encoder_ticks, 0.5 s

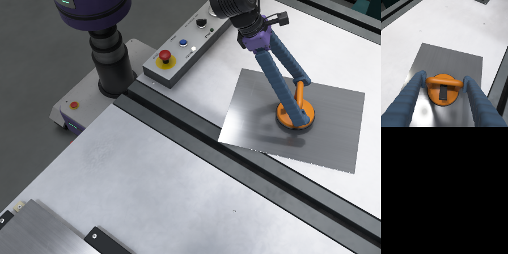R joints -80 52 93 -119 -20 -92, 70 935 98, -23 45 -86, 89 45 0, 114. Torso joints 225. Camera 860 1193 1153, -42 -37 -83, -60 80 -5
1138,2640,3103,690,1817,1000,114,225

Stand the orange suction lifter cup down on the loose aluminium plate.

1138,2657,3103,735,1826,953,104,225
